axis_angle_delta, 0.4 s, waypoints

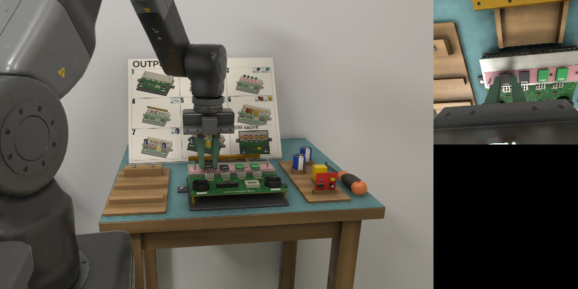R 451 -294 59, 0 0 -100, -8 -100 0, 19. Base. Camera -345 -162 360, 94 -18 -30, -19 -98 0

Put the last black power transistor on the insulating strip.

position: 0.0 0.0 -0.5; gripper: 0.0
base: 0.0 0.0 0.0
